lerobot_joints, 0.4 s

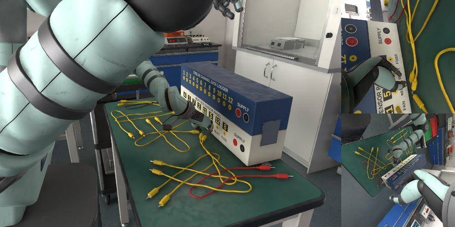R joints 136 54 -68 77 153 -122 -1, 499 -99 452, 46 -39 -80, 0 90 -44, 8, tips 13 25 105, 13 54 105, 6 37 63. L joints 91 61 -90 115 54 -84 69, 581 195 44, 35 54 -77, -82 57 2, 8, tips 12 -25 104, 13 -54 105, 5 -37 62. Torso joints 178. Base. Camera 255 -554 458, 24 89 -39, 97 -26 -1
{"right_j1.pos": 136.1, "right_j2.pos": 53.9, "right_j3.pos": -67.8, "right_j4.pos": 76.9, "right_j5.pos": 152.8, "right_j6.pos": -121.7, "right_j7.pos": -1.1, "right_grip.pos": 10, "right_thumb_x.pos": 12.9, "right_thumb_y.pos": 24.5, "right_thumb_z.pos": 104.7, "right_index_x.pos": 12.6, "right_index_y.pos": 53.5, "right_index_z.pos": 105.5, "right_middle_x.pos": 5.5, "right_middle_y.pos": 36.6, "right_middle_z.pos": 62.9, "left_j1.pos": 91.0, "left_j2.pos": 61.4, "left_j3.pos": -89.7, "left_j4.pos": 115.2, "left_j5.pos": 53.9, "left_j6.pos": -83.7, "left_j7.pos": 68.7, "left_grip.pos": 10, "left_thumb_x.pos": 12.3, "left_thumb_y.pos": -24.9, "left_thumb_z.pos": 104.4, "left_index_x.pos": 12.7, "left_index_y.pos": -54.2, "left_index_z.pos": 105.4, "left_middle_x.pos": 5.4, "left_middle_y.pos": -36.8, "left_middle_z.pos": 62.4, "t1.pos": 177.6, "forward.pos": 0.0, "left.pos": 0.0, "turn_left.pos": 0.0}

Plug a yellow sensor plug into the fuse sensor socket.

{"right_j1.pos": 136.1, "right_j2.pos": 53.8, "right_j3.pos": -67.8, "right_j4.pos": 76.9, "right_j5.pos": 152.7, "right_j6.pos": -121.8, "right_j7.pos": -1.2, "right_grip.pos": 10, "right_thumb_x.pos": 13.0, "right_thumb_y.pos": 24.5, "right_thumb_z.pos": 104.7, "right_index_x.pos": 13.0, "right_index_y.pos": 53.9, "right_index_z.pos": 105.8, "right_middle_x.pos": 5.5, "right_middle_y.pos": 37.3, "right_middle_z.pos": 62.3, "left_j1.pos": 90.3, "left_j2.pos": 60.2, "left_j3.pos": -89.8, "left_j4.pos": 113.5, "left_j5.pos": 53.0, "left_j6.pos": -83.0, "left_j7.pos": 68.3, "left_grip.pos": 10, "left_thumb_x.pos": 12.5, "left_thumb_y.pos": -25.5, "left_thumb_z.pos": 104.0, "left_index_x.pos": 12.7, "left_index_y.pos": -54.1, "left_index_z.pos": 104.7, "left_middle_x.pos": 5.1, "left_middle_y.pos": -36.7, "left_middle_z.pos": 62.8, "t1.pos": 177.6, "forward.pos": 0.0, "left.pos": 0.0, "turn_left.pos": 0.0}
